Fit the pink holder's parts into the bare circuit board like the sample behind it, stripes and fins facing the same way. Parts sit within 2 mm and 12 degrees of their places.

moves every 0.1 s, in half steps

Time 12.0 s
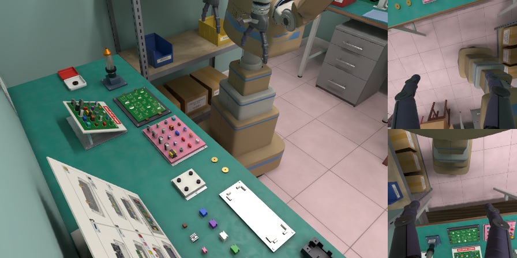C543 R521630567500600500543500409126t500426646i500574647e515554623 L558625492500600500457500590126t500575646i500426647e612556484

R502498504 L502498504
B501502500
B504507502
B508514504
B513521505
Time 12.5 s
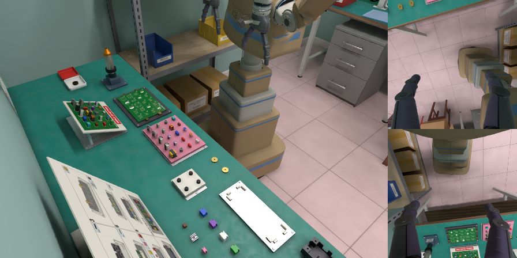C543 R521629562500600500543500410126t500426646i500574647e515554619 L559625488500600500457500590126t500575646i500426647e612556480

B517529507
B521535509
B524541510
B526545511
B529551512
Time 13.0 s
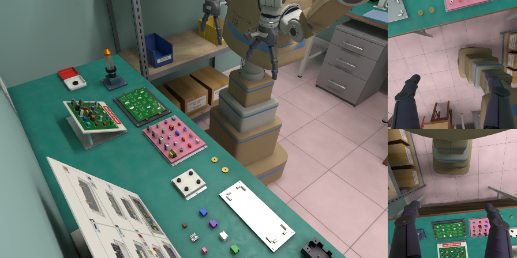C543 R520630535500600500546500411126t500426646i500574647e513554594 L561625462500600500453500589126t500575646i500426647e614556458

B532554513
L501496502 B534557514
B534559515
B535561515
B536562515
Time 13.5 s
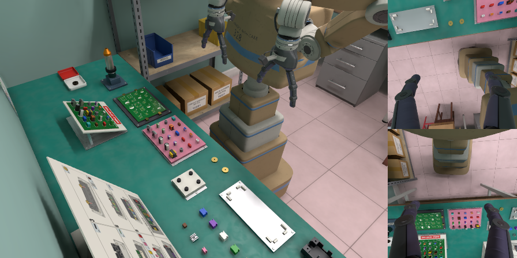C543 R521630494500600500551500414126t500426646i500574647e511554554 L566625424500600500449500586126t500575646i500426647e619556424

B535561515
B535561515
B534558514
B532555514
B529551513
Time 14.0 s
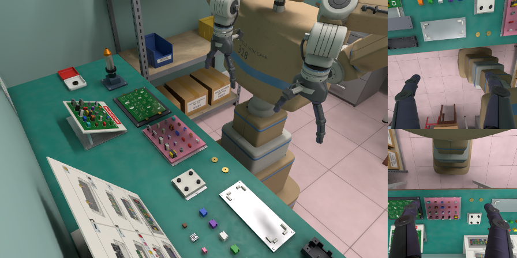C543 R524630459500600500555500417126t500426646i500574647e510554514 L572625390500600500445500583126t500575646i500426647e626556390

B527547511
B524541510
B521536509
B517529507
B513522505
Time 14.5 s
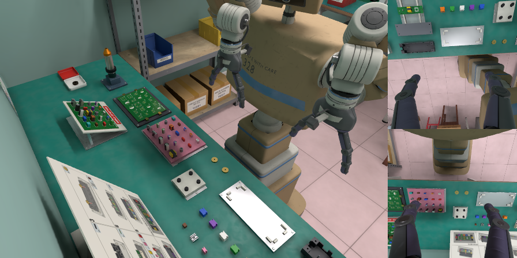C543 R527629431500600500558500419126t500426646i500574647e511554487 L578625364500600500441500581126t500575646i500426647e632556367

B509516504
B505509502
hold
hold
hold
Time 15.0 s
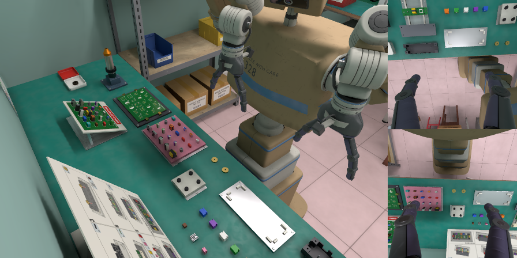C543 R528629427500600500559500419126t500426646i500574647e512554482 L579625361500600500441500581126t500575646i500426647e633556363

hold
hold
R499500503500496500500t500512500i500488500
R496504506500492500500
R491510509500484500500t500510499i500489499
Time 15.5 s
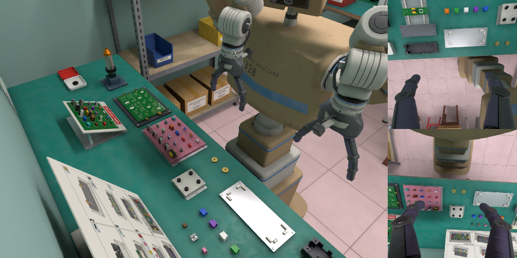C543 R528630427500600500562500422109t500437646i500562647e512554482 L579625361500600500441500581126t500575646i500426647e633556362

R487516510500474500500t500507499i500490499
R484522512500466500500t500506500i500489500
R480526514498460501500t500506500i500488500
R476532516498454501500t500506500i500488500
R473538517500448500500t500507500i500488500
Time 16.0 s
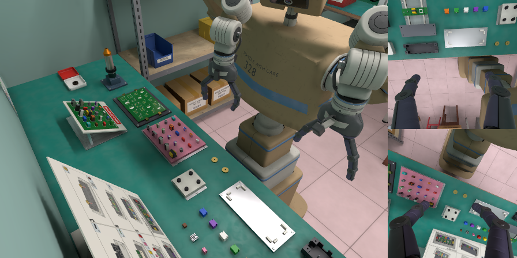C543 R522638430500600500586500449083t500446646i500546647e506555483 L579625361500600500441500581126t500575646i500426647e633556362

R473540517500444500500t500508500i500488500
R471546518500440500500t500508500i500488500
R469550519500438500500t500508500i500488500e478512504
R469552519500440500500t500508500i500488500e479512503
R469552519500442500500t500508500i500488500e478516501
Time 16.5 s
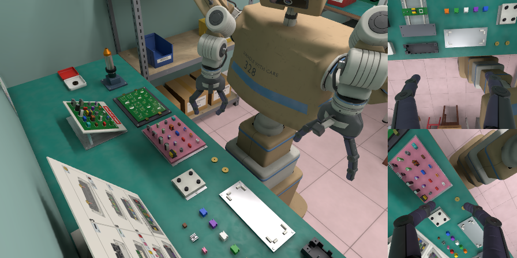C543 R514652434500600500600500503053t500459646i500528647e499559485 L579625361500600500441500581126t500575646i500426647e633556362

R471554518500440500500t500511500i500488500e479520497
R475554516498446501500t500512500i500489500e480520494
R476554516498450501500t500512500i500495500
R478554515500456500500t500512500i500496500
R482552513500464500500t500512500
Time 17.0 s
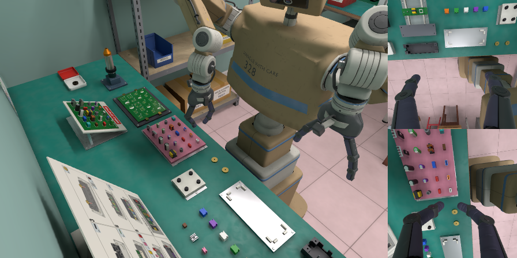C543 R507668438500600501588499548023t500477646i500517647e494565483 L579625361500600500441500581126t500575646i500426647e633556362

R485550511498472501500t500504499i500490497
R491546509498480501500t500504500i500499500
R495544504500488500500t500505498i500493497
R497540504t500511496i500488494
R499534503498498501500t500500501i500504501
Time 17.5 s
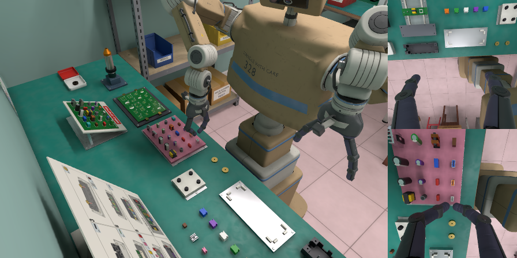C543 R505679439500600501581499559005t500486644i500508644e491572479 L579625361500600500441500581126t500575646i500426647e633556362

R499528503t500497502i500508503
R502522504e501514488
R502518504
R502512504
R501506502e493514499
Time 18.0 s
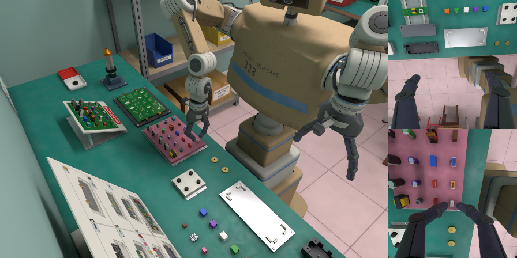C543 R505686439500600500580500560015t500484646i500516646e490576477 L579625361500600500441500581126t500575646i500426647e633556362

hold
hold
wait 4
R500496504
hold
hold
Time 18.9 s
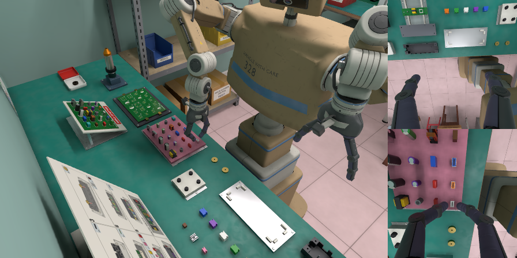C543 R505686439500600500580500560015t500484646i500516646e489577477 L579625361500600500441500581126t500575646i500426647e633556362

hold
R502502504
R502508504
R501512502
R501512502
R501508502500500500500
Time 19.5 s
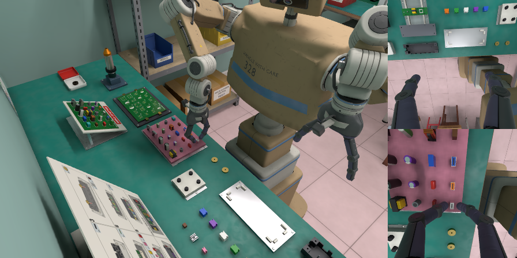C543 R505688439500600500580500560015t500484646i500516646e489579476 L579625361500600500441500581126t500575646i500426647e633556362

R501504502
hold
hold
hold
R501498502
Rt500505500i500496500e492510502
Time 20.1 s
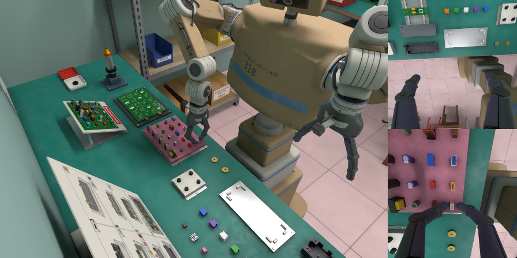C543 R505689439500600500580500560015t500484646i500516646e489580476 L579625361500600500441500581126t500575646i500426647e633556362

hold
R501498502t500505500i500495500
Rt500505500i500495500
Rt500505500i500495500
Rt500501499i500498499
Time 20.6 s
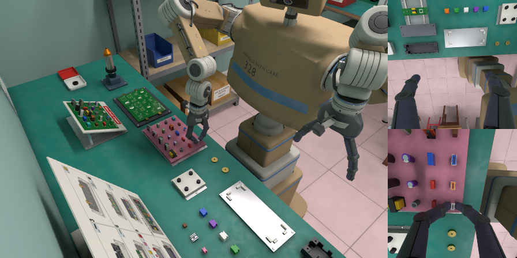C543 R505689439500600500580500560005t500490647i500511647e488581476 L579625361500600500441500581126t500575646i500426647e633556362

Rt500504497i500493496
Rt500507496i500488494
Rt500508496i500488494
Ri500489495
hold
hold
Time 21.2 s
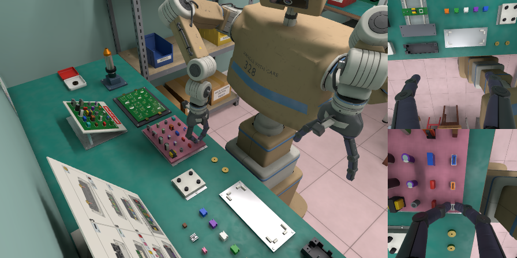C543 R505689439500600500580500560003t500490645i500510646e488581476 L579625361500600500441500581126t500575646i500426647e633556362

R502488504
R500474504
R493460512
R482454524
R467460547
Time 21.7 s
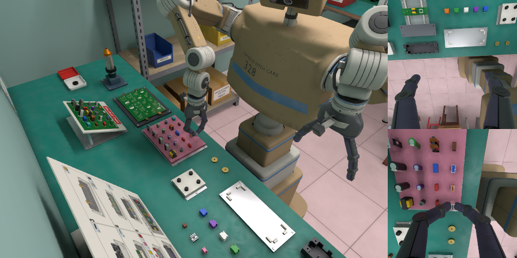C543 R503681442500600500580500560003t500490645i500510646e487576480 L579625361500600500441500581126t500575646i500426647e633556362

R448472569
R433484587e446492587
R428494596e433518602
R425498599e431536617
R424498598e449534617
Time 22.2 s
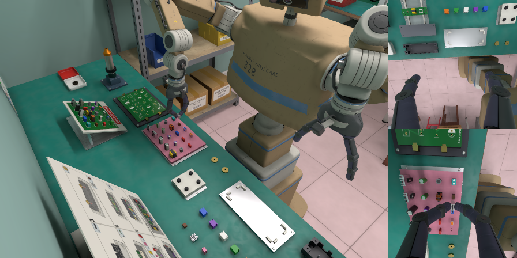C543 R484679466501600499580500560003t500490645i500510646e472576506 L579625361500600500441500581126t500575646i500426647e633556362

R424498598e464534616
R423498600e473544621
R423500603e488536616
R425500599
R424498598
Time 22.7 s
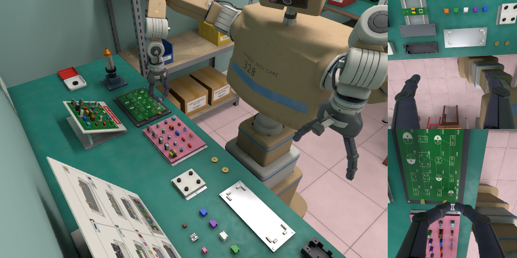C543 R463679493501600500580500560003t500490645i500510646e467585539 L579625361500600500441500581126t500575646i500426647e633556362

R428498591
R444502573
R458508555
R477516531
R491522513
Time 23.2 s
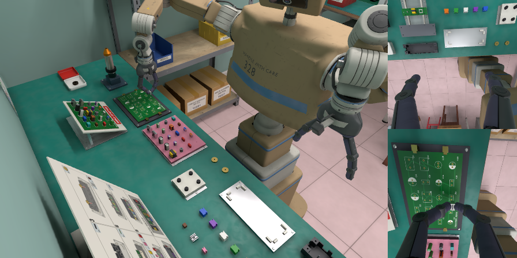C543 R452681508501600500580499560003t500490645i500510646e470591553 L579625361500600500441500581126t500575646i500426647e633556362

R499520503
R502514499
R502504499
hold
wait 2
R502498499
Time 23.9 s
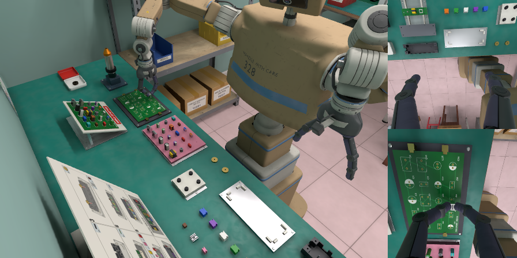C543 R451685508500600500580500560003t500490645i500510646e470592553 L579625361500600500441500581126t500575646i500426647e633556362

R504498498
R504496498
hold
hold
hold
R502502499
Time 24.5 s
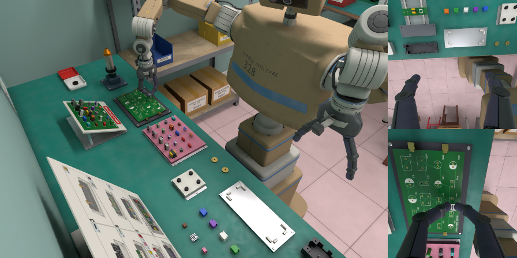C543 R451685508500600500580500560003t500490645i500510646e469592553 L579625361500600500441500581126t500575646i500426647e633556362

R501506497
R501506497
R500504500
R501502502
R503500501
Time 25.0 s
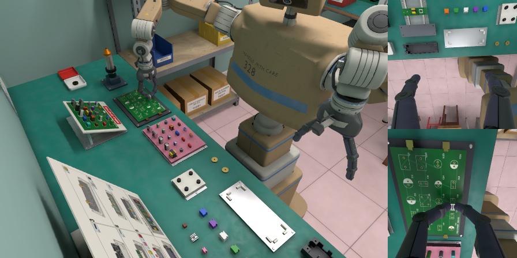C543 R451687507500600500580500560003t500490645i500510646e469593552 L579625361500600500441500581126t500575646i500426647e633556362

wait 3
R503498501
R503500501
R503504501
R503504501
R503504501
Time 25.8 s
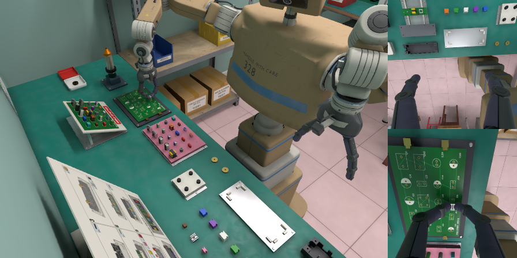C543 R451688507500600500580500560003t500490645i500510646e469594552 L579625361500600500441500581126t500575646i500426647e633556362

R502504499e497514504
hold
R501502502
hold
R503502501
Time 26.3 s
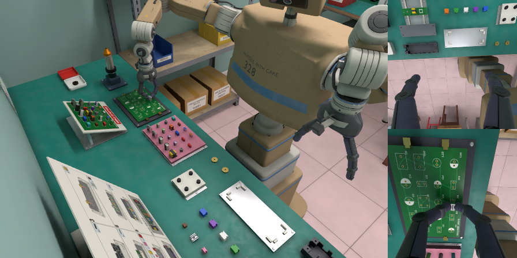C543 R451688507500600500580500559003t500491645i500510645e469595552 L579625361500600500441500581126t500575646i500426647e633556362

hold
R501500502
R501494502
hold
R501498502
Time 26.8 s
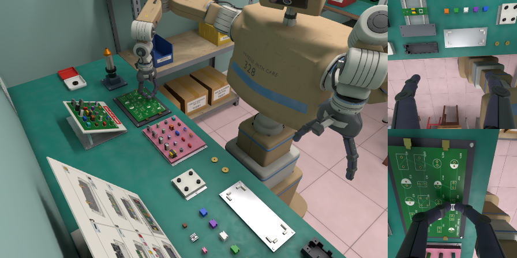C543 R451688507500600500580500560003t500491645i500510645e469595552 L578625361500600500441500581126t500575646i500426647e633556362

R503500501
R503502501
hold
hold
hold
Rt500504499i500494498
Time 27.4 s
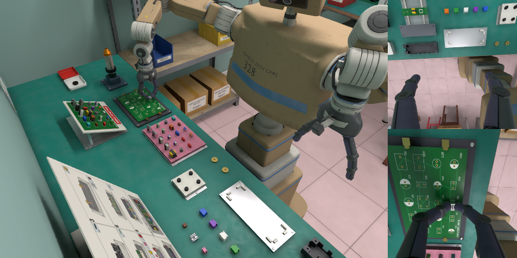C543 R451689507500600500580500560003t500491645i500510645e469596552 L579625361500600500441500581126t500575646i500426647e633556362

Rt500499500i500499500
Rt500498500i500502500
Rt500498500i500502500
hold
hold
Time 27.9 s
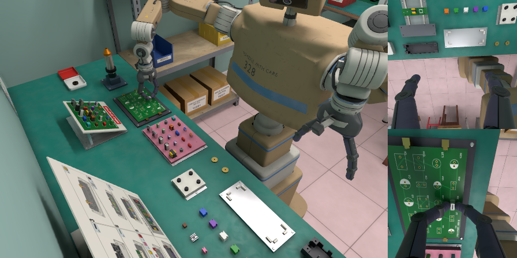C543 R451689507500600500580500560008t500488646i500512646e469596552 L579625361500600500441500581126t500575646i500426647e633556362

Rt500498500i500501500
Ri500502500
Rt500498500
Rt500498500
Ri500501501
R502492499
R505482497
R514470487t500499501i500501500
